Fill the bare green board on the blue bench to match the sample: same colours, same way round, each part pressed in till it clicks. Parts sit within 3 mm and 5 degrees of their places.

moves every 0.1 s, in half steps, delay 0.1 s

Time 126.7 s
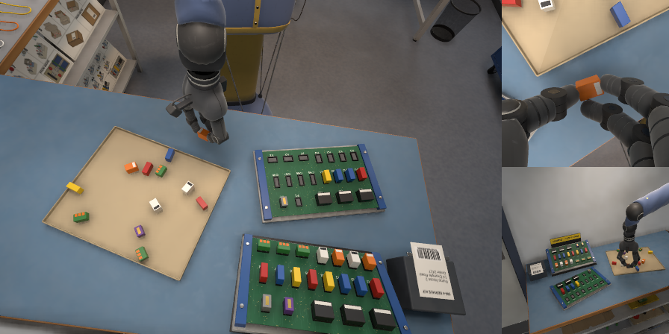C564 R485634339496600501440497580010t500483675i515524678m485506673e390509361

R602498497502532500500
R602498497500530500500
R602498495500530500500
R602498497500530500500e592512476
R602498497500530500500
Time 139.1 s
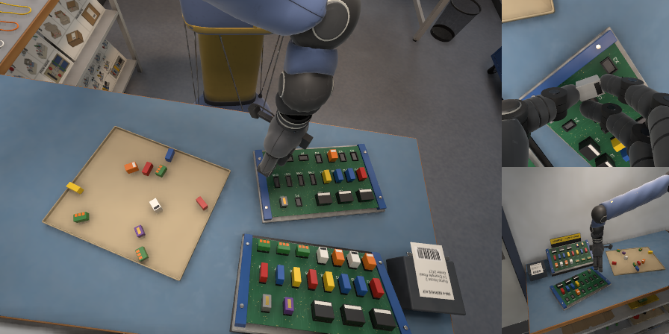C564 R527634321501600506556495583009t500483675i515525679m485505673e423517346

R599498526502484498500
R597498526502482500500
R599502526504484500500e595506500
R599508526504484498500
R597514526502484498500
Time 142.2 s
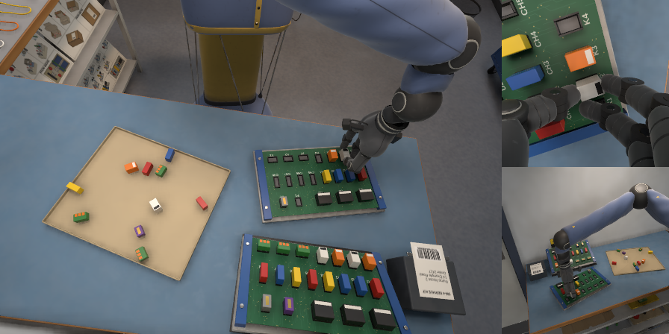C564 R579649334498599512526489596009t500483675i515525679m485504673e478528346

Rt500513495i500483495
R502494502t500505498i500494498
R502498502t500500499i500500499
R503498506t500499499i500502499m500502500
R503498512t500498499i500503499m500504500
Rt500497500i500504500m500505501
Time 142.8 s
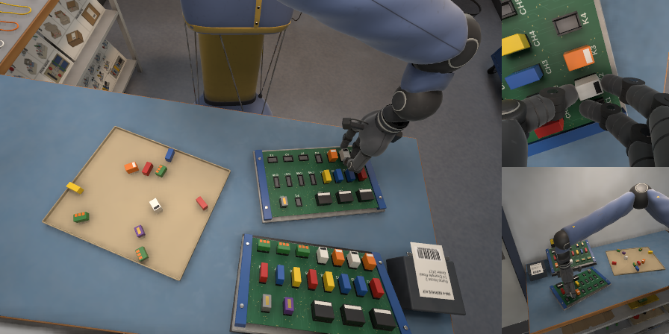C564 R579649335499599512526489596013t500480676i515527679m485505673e478528346

Rt500496500i500503500m500512503
Rt500496501i500498500m500514504
Rt500496500m500513503
Ri500496499m500509502
Rt500499500
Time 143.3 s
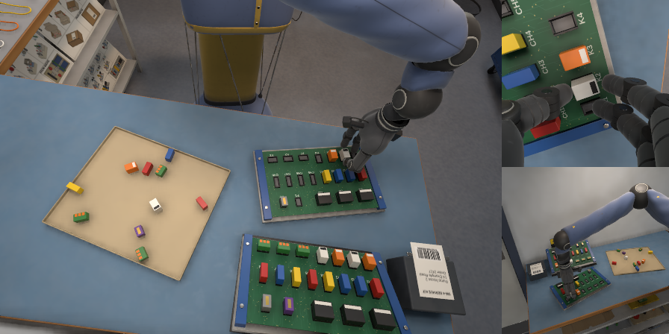C564 R579649335499599512526489596028t500473676i515527679m485521677e478528346

R500494502m500503501
R500488502m500502501
R502478502
R502470504e505480510
R496462502t500501500i500499500m500499500
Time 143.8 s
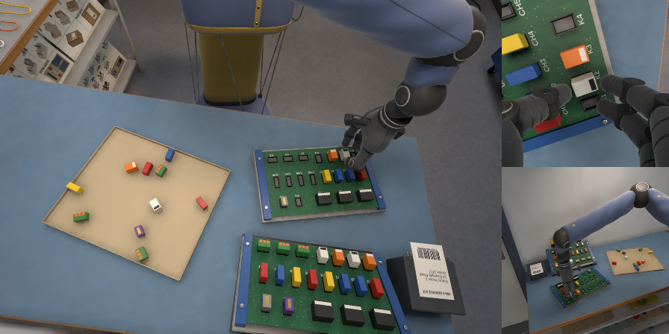C564 R579645335499599512526489596030t500473676i515526678m485524678e478525347

R486456501500498500500t500504499i500496499m500497499
R468458499500496500500t500501500i500499500m500499500
R445460496498492500500t500503499i500497499m500497499
R425466494498490500500t500499501i500501501m500501501
R411476493498488500500
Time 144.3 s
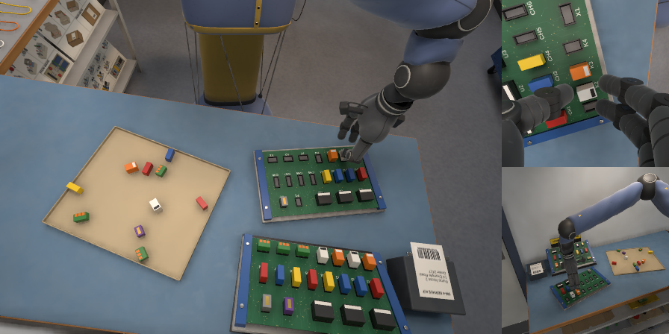C564 R570635335498599510522490597025t500476676i515523677m485522677e470518348

R401484492498486500500e415476499
R399492493498486502500e416478501
R401496492500486502500e416486501
R401498492500486500500e414488503
R399498493498486500500
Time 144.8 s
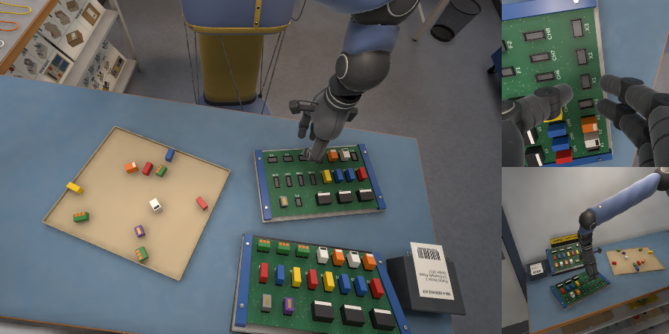C564 R542632332498600508509492599027t500474677i515525678m485524678e445511348

R401498492498486500500
R401498492498486502500
R401498492498486502500e417490517
R401496492498486500500e414490521
R401496492498486500500e412496521
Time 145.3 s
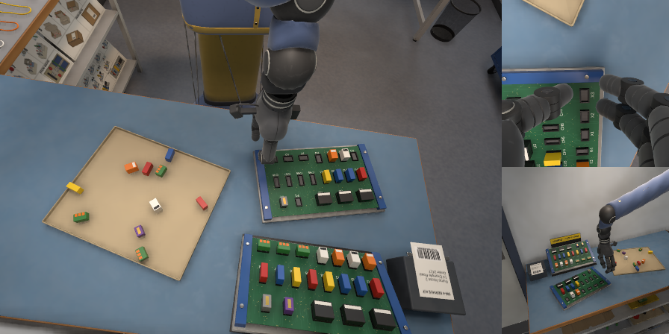C564 R510633330498600505493495600027t500474677i515525679m485524678e414507353

R401496492498486500500e414500523
R399498493498486500500e414500527
R401496492498486500500e415502531
R401496492498486500500e417504533
R401500494498486500500e417508535
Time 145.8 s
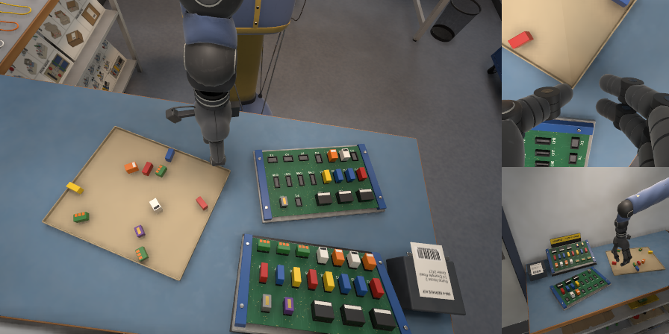C564 R485632327498600503481497598027t500474677i515525679m485524678e394507360

R401504492498486500500e417514535
R399514493498486500500e419520535
R399522493498486500500e421524534
R401528492498486500500e423530534
R401530492498486500500e425534536
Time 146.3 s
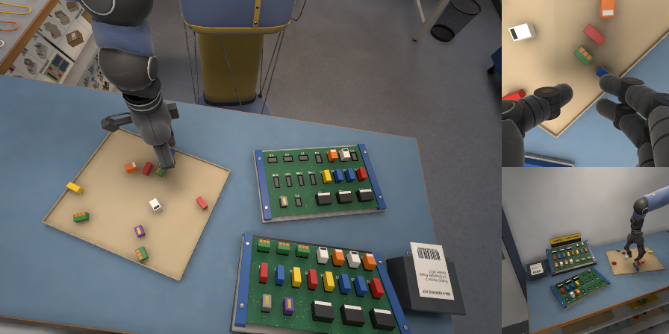C564 R456637325500600501467499595027t500474677i515525679m485524678e370510371

R409530495498488500500
R423528496498490500500e432554525
R441524496498492502500e443558516
R462516498
R482508500498498502500
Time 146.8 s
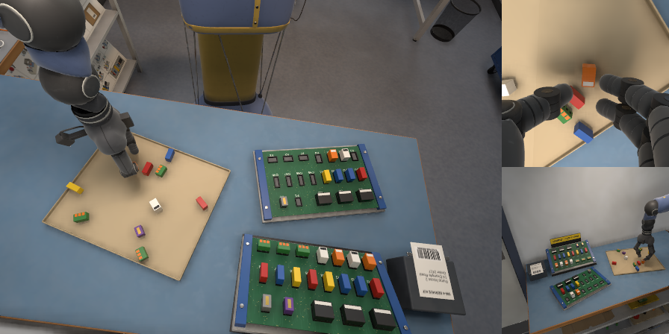C564 R434645323500600500458500591027t500474677i515525679m485524678e351522380

hold
hold
R502496502500500500500
hold
hold
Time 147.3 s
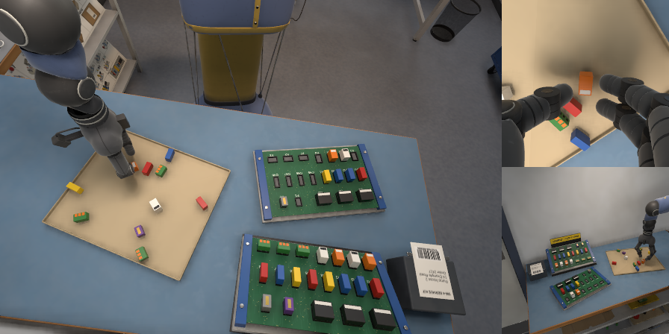C564 R433646323500600500457500590027t500474677i515525679m485524678e349524381

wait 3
R502496504
hold
R502496502
hold
R502498502
R502506502
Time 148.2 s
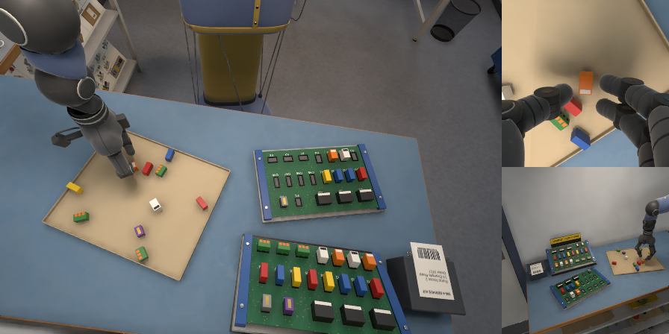C564 R433646323500600500457500590027t500474677i515525679m485524678e349524381

R500516502
R500524502
R500526502t500503500i500497500m500498500
R502520502t500503499i500496499m500497499
R502512504t500502500i500497500m500498500
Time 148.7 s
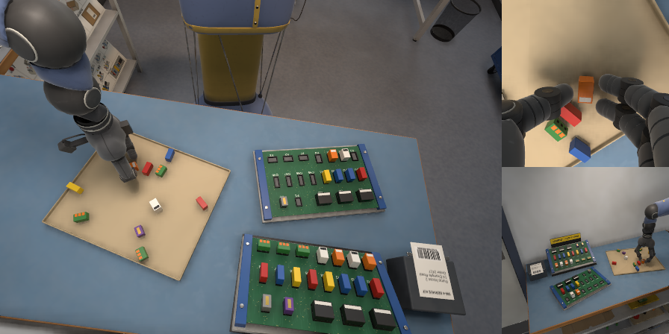C564 R433652323500600500457500590025t500476677i515523678m485523678e349527379

Rt500504499i500497499m500497499
R500498502t500499500i500499500m500501500
Rt500503500i500496500m500496500
R502498502t500504500i500496500
Rt500504500i500495500m500496500
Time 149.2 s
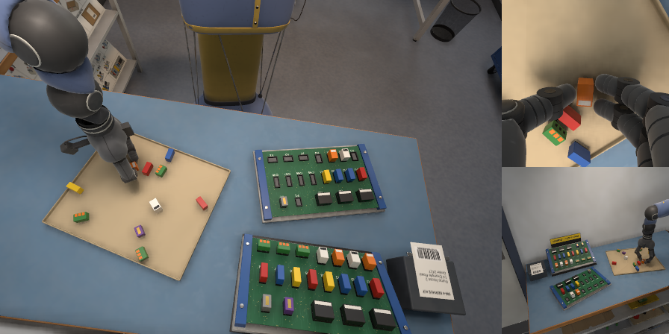C564 R433653323500600500457500590017t500480676i515519678m485519678e349528378

Rt500499500i500495500m500495500
Rt500502499i500498499m500498499
Rt500507497i500496498m500496498
Rt500512496i500494497m500494497
Rt500512496i500492497m500493497
hold
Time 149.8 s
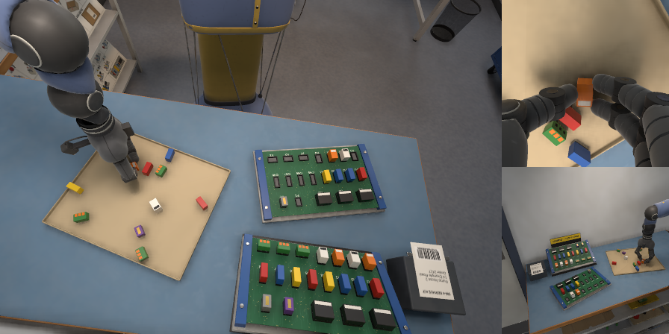C564 R433653323500600500457500590013t500481676i515517678m485517678e349528378

R502492502m500492497
R502490502
R500492502
hold
R502496502
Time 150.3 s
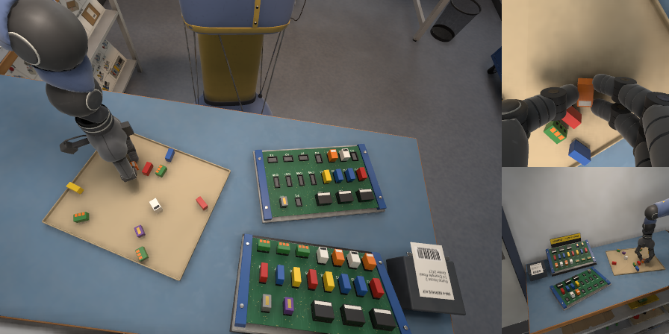C564 R433652323500600500457500590013t500482676i515517678m485517677e349527379

hold
hold
R500496504500494500500
R500496504500486500500
R500496502500472500500e500496502
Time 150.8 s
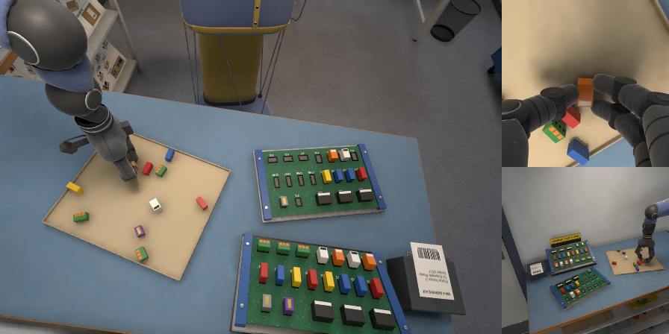C564 R433652323500600500454500589013t500482676i515517678m485517677e349527379

R500498502500460502500
R498498504500448502500
R499498506500440500500e488516503
R496496504500436500500e480528504
R496498504500436500500
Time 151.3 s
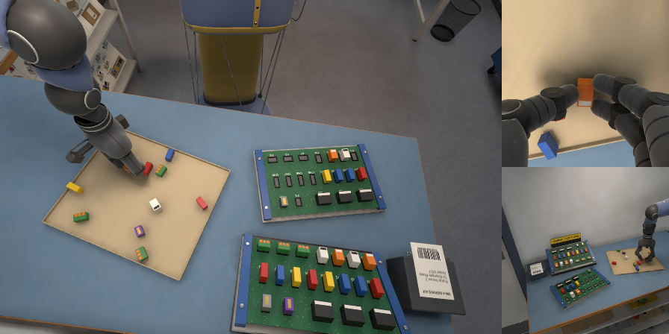C564 R432652323500600500419500559013t500482676i515517678m485517677e349527379

R498496504500436500500
R498496504500438500500
R498496504500446500500e498494504
R498496504500456500500
R500496502500470500500
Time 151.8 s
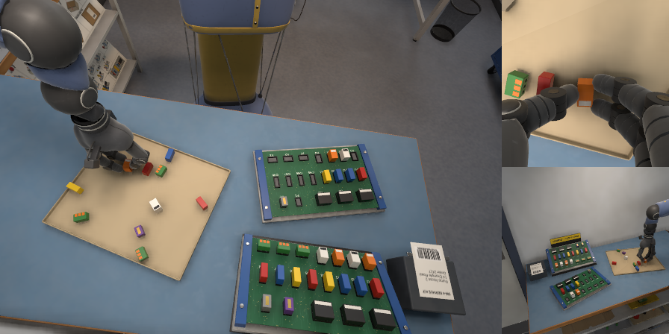C564 R431652324500600500400500506013t500482676i515517678m485517677e347528380

R500500504500482500500
R500502504
R500504502498498500500t500507497i500493497m500494498
Rt500502499i500498499m500498499
R502498502t500499500i500501500m500501500
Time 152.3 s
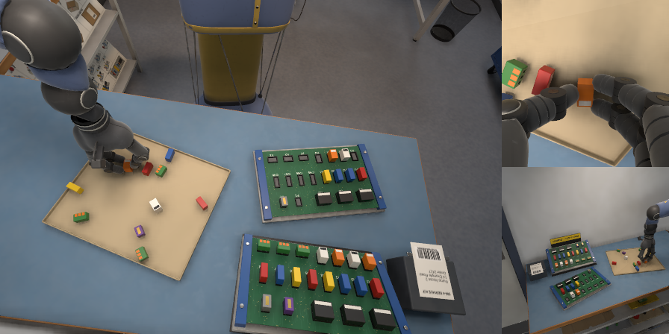C564 R431653324500600500400500493013t500481676i515517678m485517678e347528381

Rt500498500i500502500m500502500
Rt500497500i500503500m500503500
Ri500503500m500503500
Ri500503500m500502500
Rt500499500m500502500
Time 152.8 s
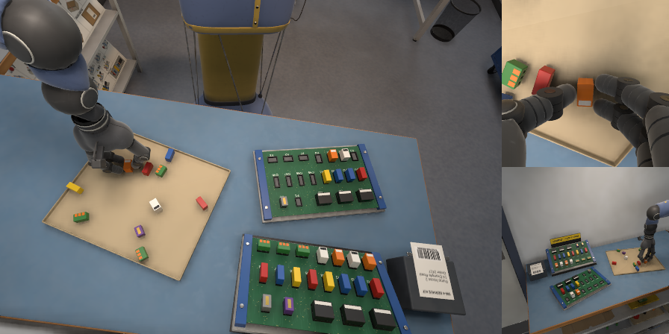C564 R431653324500600499400500493022t500477676i515522678m485522678e347528381

Rt500499500i500502500
R502492502
R502486502
R502478504t500499500
R502474504t500495500i500505500m500505500
R502472502502506502500t500494500
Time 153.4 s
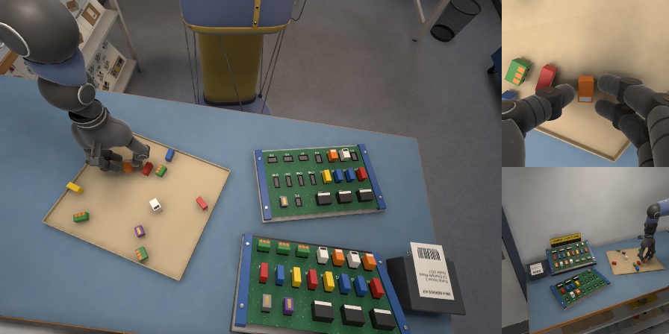C564 R431650324501600499400500493024t500476676i515523678m485522678e346527381

R502472502502516500500
R502478502500530500500e499494506
R502484502500544500500e500498502
R504490502500556500500e498506498
R504496502500566500500e498510496
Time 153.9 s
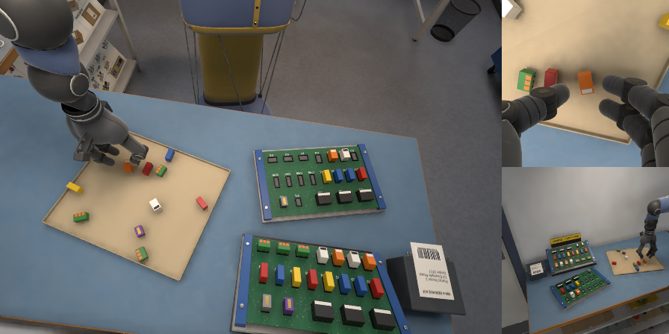C564 R431645324500600500402500521034t500471676i515528678m485527678e347525383

R504498502500570500500
R504498502500572500500
R504498502500572500500e498512496
R504496502500570500500
R504496502500570500500
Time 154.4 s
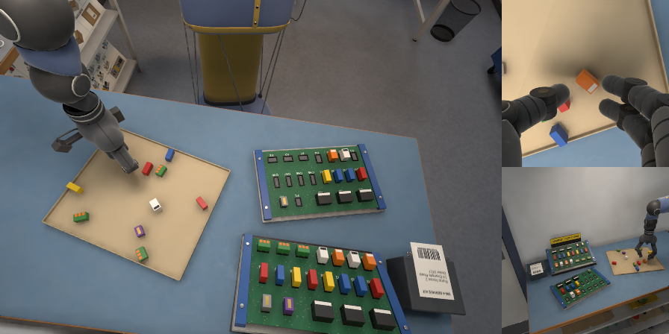C564 R432645324500600500438500579034t500471676i515528678m485527678e346527382

R504498502500572500500e498510498
R504498502500572500500
R504496502500568500500
R504496502500560500500e498506498
R504498502500550500500
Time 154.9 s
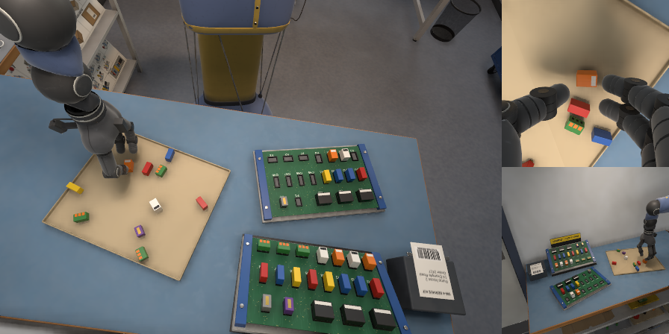C564 R432645324500600500501500600034t500471676i515528678m485527678e346530381

R504500502498534500500
R502502502500520500500
R502500502500510500500
hold
hold
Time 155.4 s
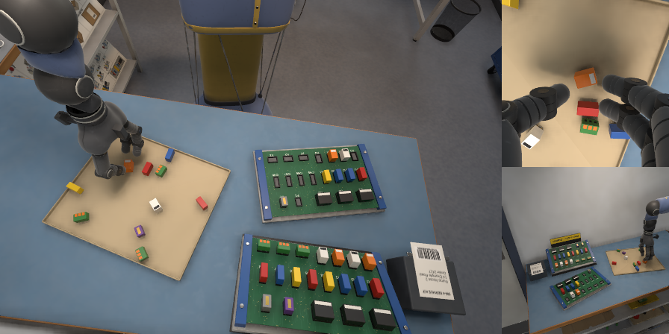C564 R433646324500600500525500597034t500471676i515528678m485527678e346530380

R502506504500496502500
R502518504
R502524502500498500500
R500526502t500503500i500497500m500498500
R500520502
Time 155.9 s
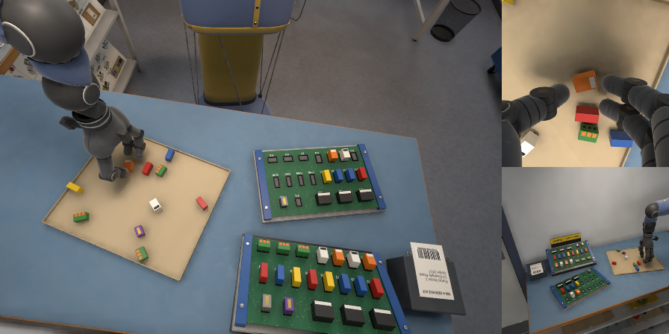C564 R433651324500600500523500597033t500471676i515527678m485527678e346533379

R502512502t500502500i500498500
R502504504t500503499i500497499m500497499
Rt500508498i500493498m500493498
Rt500501500i500499500m500499500
Rt500503500i500497500m500498500
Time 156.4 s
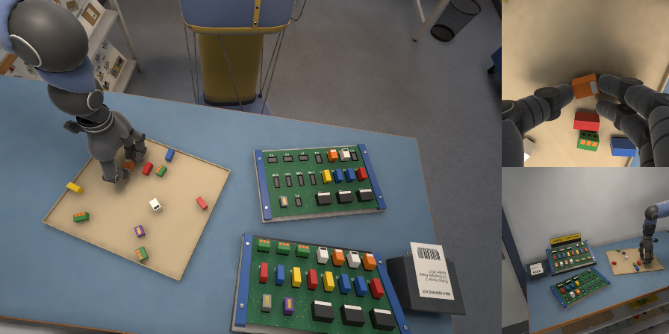C564 R433653324500600500523500597023t500477675i515523677m485521677e346534378

Rt500509497i500492497m500494498
Rt500517493i500486495m500488496
Rt500515494
Rt500514495i500483495m500492498
R502492502i500481494
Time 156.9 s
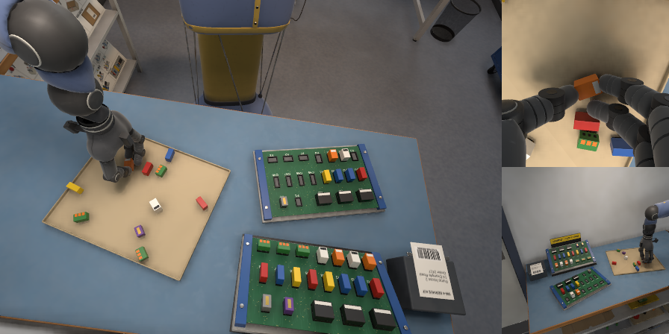C564 R433653324500600500523500597014t500481674i515524678m485512674e346534378

R502486502m500497500
R502474502t500513496i500479493m500497500e499488506
R502464502e501482508
R502462502
R500468502t500514494i500477492m500498499
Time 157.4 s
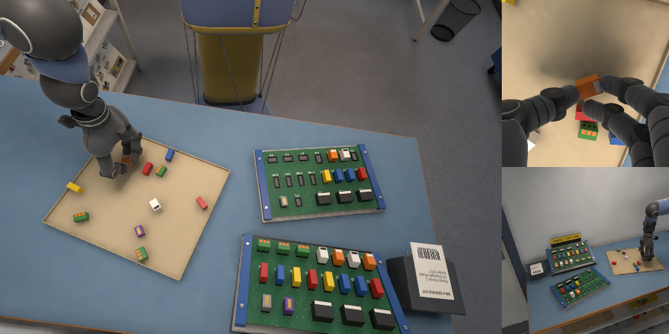C564 R433648324500600500523500597011t500482675i515524678m485507673e346531380

R500480502
R502492502
hold
hold
R512492503
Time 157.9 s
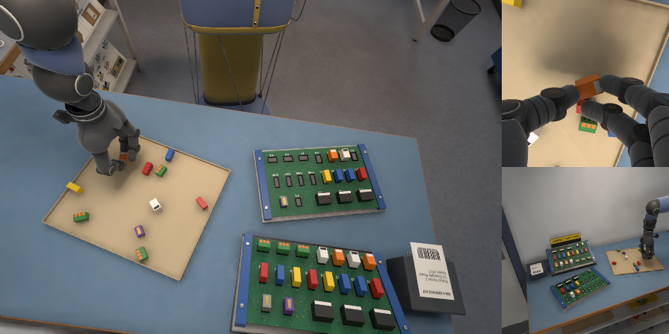C564 R433644324500600500523500597010t500483675i515524678m485506672e346529381

R525484505
R545476505
R563470507502500500500e541476474
R581468510e559472464
R594468510502500502500e564472459
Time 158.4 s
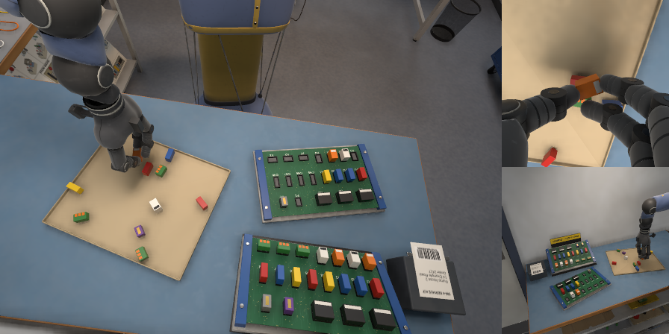C564 R444639325500600501523499597010t500483675i515524678m485506672e352526376

R600472510e572478454
R604478509502502500500t500513495i500476492e582462461
R604486511e589452469
R604490511e587468467
R604494509502502500500e582490461
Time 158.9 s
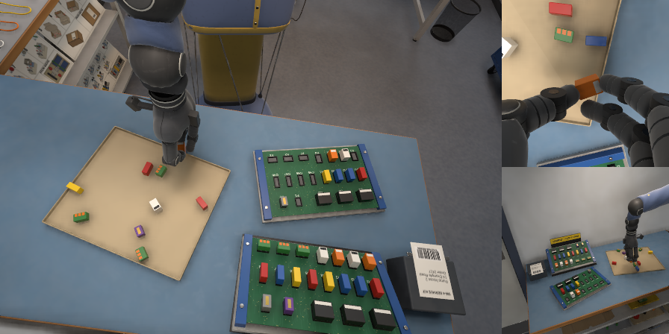C564 R472634327498600502524498597010t500482675i515524679m485506672e376514365

R604498509e582500459
R604498509e581500463
R604498511502500498500e583502467
R602498511e585504471
R604496511502502500500e588506473
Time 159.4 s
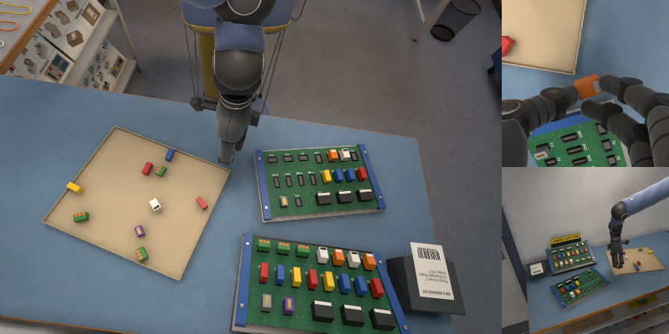C564 R500634329498600504525496597010t500482675i515524679m485506672e401511354

R604498511e590508475
R604498509e588508479
R604496511e589508483
R604498511502502500500e591510486
R602498511e592512490
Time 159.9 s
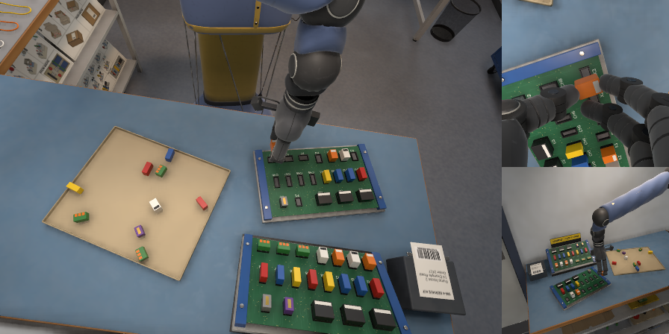C564 R529634331498600506526495596010t500482675i515524679m485506672e428512348

R602498509e590514493
R602498509500500498500e592514496
R604500511502500500500i500476491e595514500
R604506511e597520502
R604510511500502500500e597524504
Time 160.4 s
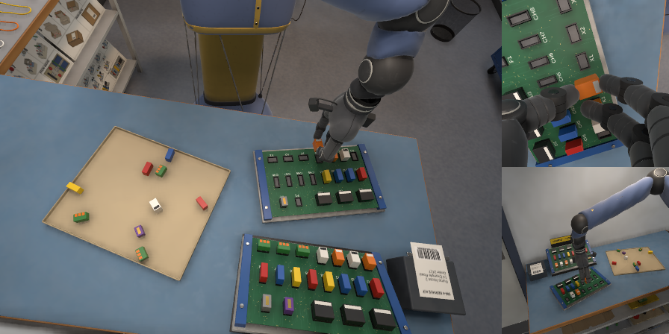C564 R558634333497600508527493596010t500482675i515524679m485506672e455514347

R600514510e593528506
R596518510500502498500e590528511
R583520509
R569518507500500498500
R547514505
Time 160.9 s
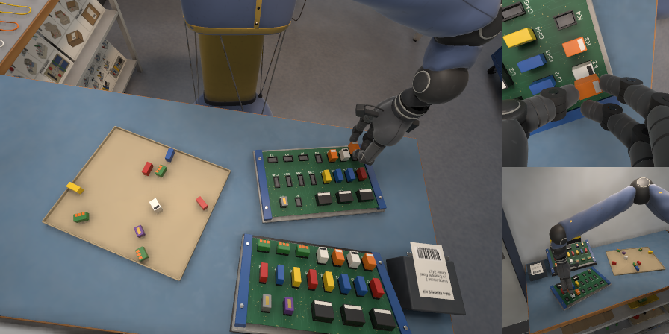C564 R585640335497599510528492596010t500482675i515524679m485506672e485522351

R527508505
R512502503
hold
R498498502
hold
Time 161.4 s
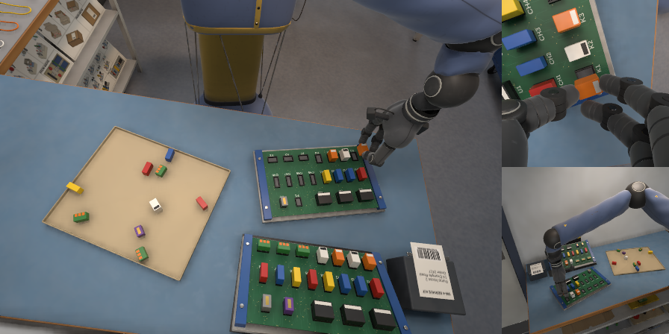C564 R589641335498600509528492596010t500482675i515524679m485506672e488524351

hold
Rt500513495i500475490
hold
R498498502
hold
hold
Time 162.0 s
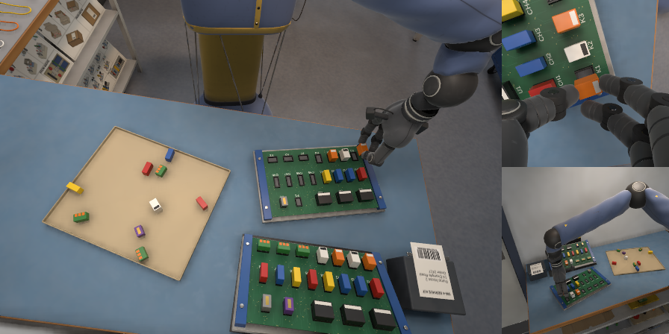C564 R589641335498600509528492596010t500482675i515523679m485506672e488524351

hold
R498508502500500502500
R496520504
R496524504
R498524502
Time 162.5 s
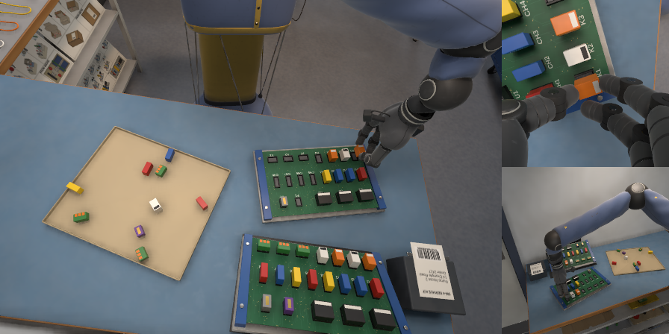C564 R588645336497600509528492596010t500482675i515523679m485506672e488525351

R500520502
R500518502
R500518502
R500522502
R500524502
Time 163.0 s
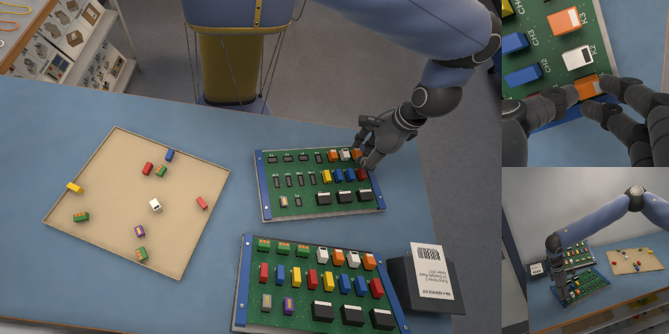C564 R588649335497600509528492596010t500482675i515523678m485506672e489528349

R500518504t500516493i500480494
R500504504
R500490504e498492502
R500488504e498490502
hold
